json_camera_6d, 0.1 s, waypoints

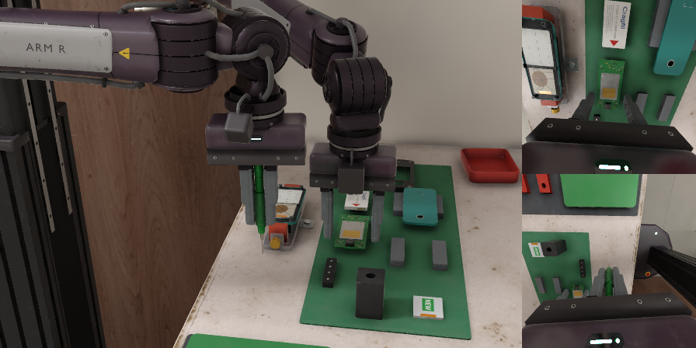R 0 47 816, 4 90 43, -99 0 11, 13. L 126 77 935, 4 90 42, 98 5 -20, 53. Base. Camera 496, -4 -90 -42
{"right": {"position": [0.000, 0.047, 0.816], "rotation": [-0.098, 0.428, -0.898, -0.994, -0.004, 0.106], "gripper": 0.013}, "left": {"position": [0.126, 0.077, 0.935], "rotation": [0.200, -0.423, 0.884, 0.979, 0.052, -0.197], "gripper": 0.053}, "base": [0.000, 0.000, 0.000]}

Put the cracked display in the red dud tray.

{"right": {"position": [0.000, 0.047, 0.816], "rotation": [-0.110, 0.427, -0.897, -0.993, -0.010, 0.117], "gripper": 0.000}, "left": {"position": [0.125, 0.059, 0.927], "rotation": [0.189, -0.425, 0.885, 0.981, 0.051, -0.185], "gripper": 0.053}, "base": [0.000, 0.000, 0.000]}
